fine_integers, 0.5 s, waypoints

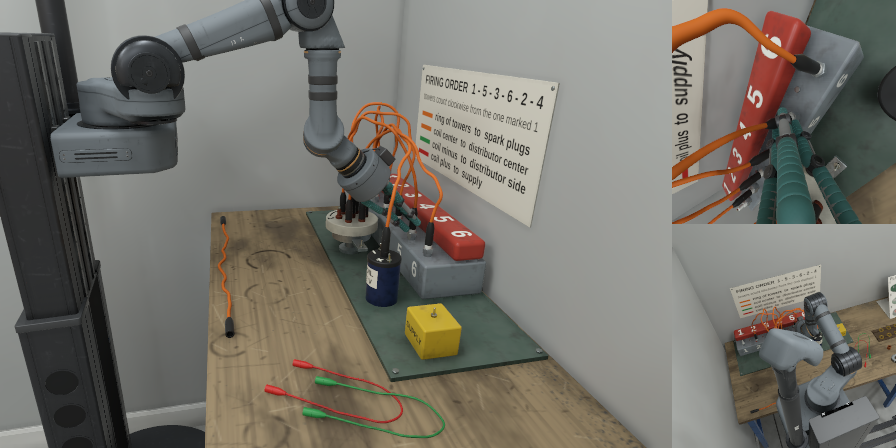R 646 -108 136, 72 3 -70, -31 -88 -36, 19. Base. Camera 174 -991 515, 30 88 -37, 95 -31 3
64603,-10762,13579,-26262,6452,-10986,1949,0,0,0

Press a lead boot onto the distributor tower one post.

64603,-10759,13470,-26263,6453,-10988,3475,-4,7,0
